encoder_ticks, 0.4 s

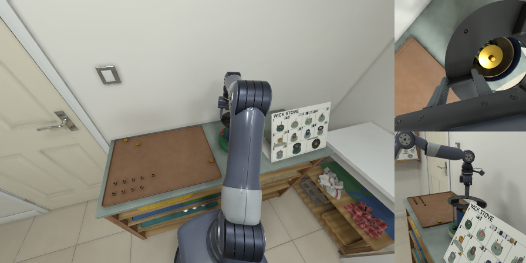R joints 21 49 53 0 80 3, 593 -207 217, -3 0 -100, -41 -91 1, 48. Torso joints 519. Base. Head -16 45. Camera 20 131 747, 68 -19 -71, -27 -96 0
2288,2601,2649,2043,2960,2083,48,519,0,0,2048,1869,2563

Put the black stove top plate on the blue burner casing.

2285,2558,2741,2036,2841,2062,38,520,0,0,2048,1869,2563
